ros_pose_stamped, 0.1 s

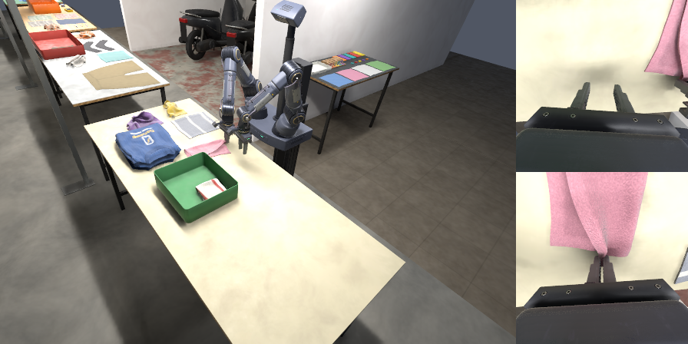R 399 -26 31, 0 -5 -100, -1 -100 5, 4. L 440 185 105, 0 0 -100, -18 -98 0, 44. Base. Camera 1271 1194 1045, -53 -55 -64, -76 64 8
right_pose: {position: {x: 0.3986, y: -0.0265, z: 0.0311}, orientation: {x: 1.000, y: -0.004, z: 0.000, w: 0.024}}
right_gripper: {position: 0.0042}
left_pose: {position: {x: 0.4396, y: 0.1852, z: 0.1047}, orientation: {x: -0.996, y: 0.090, z: 0.000, w: 0.001}}
left_gripper: {position: 0.0440}
base: {forward: 0.0000, left: 0.0000, turn_left: 0.000}

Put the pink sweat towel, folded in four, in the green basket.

right_pose: {position: {x: 0.3995, y: -0.0335, z: 0.0535}, orientation: {x: 1.000, y: 0.000, z: 0.000, w: 0.006}}
right_gripper: {position: 0.0019}
left_pose: {position: {x: 0.4394, y: 0.1850, z: 0.1047}, orientation: {x: -0.996, y: 0.090, z: 0.000, w: 0.001}}
